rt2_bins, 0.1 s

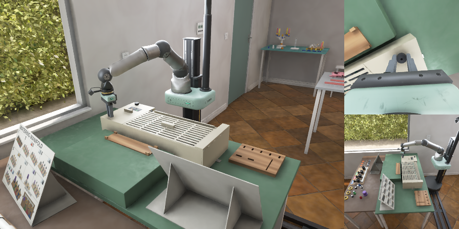R 673 -82 139, 0 0 -100, -41 -91 0, 26. Base. Camera 1564 928 688, -76 -51 -40, -54 84 -2

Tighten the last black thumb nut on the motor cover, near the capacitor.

0 128 128 128 128 128 87 208 128 128 128
